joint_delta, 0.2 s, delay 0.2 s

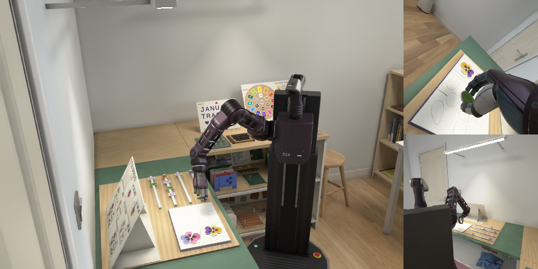R joints 131 16 135 110 -85 -55 -146, 428 -383 893, 4 -5 -100, 91 41 1, 22, tips 13 22 104, 20 57 105, 5 56 105, -8 34 52, -18 33 47. Torso joints 593. Base. Camera 1830 17 1819, -89 -25 -39, -26 97 -3

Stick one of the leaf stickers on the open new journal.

R360455552215425431629486t500503500i500498500m500498499r500500500l501500501 B500500500
